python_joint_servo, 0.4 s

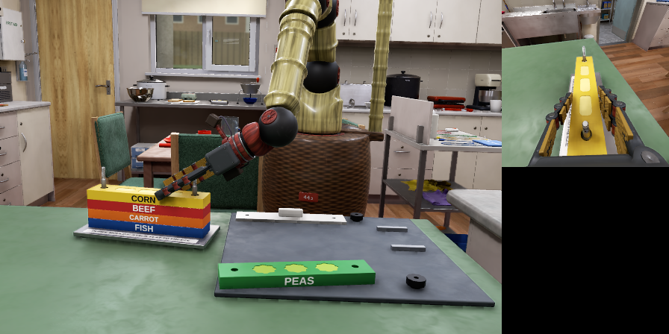R joints 2 29 52 60 108 -62 136, 674 -256 110, 4 -84 -53, -100 -5 -1, 55. Torso joints 257. Base. Camera 1574 144 363, -95 -23 -20, -24 97 3
arm.servo_j([0.035, 0.505, 0.906, 1.053, 1.889, -1.089, 2.374])
arm.gripper.move(0.055)
torso.move(0.257)
base.move(0.000, 0.000, 0.000)

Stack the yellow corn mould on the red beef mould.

arm.servo_j([0.035, 0.506, 0.905, 1.053, 1.890, -1.090, 2.372])
arm.gripper.move(0.066)
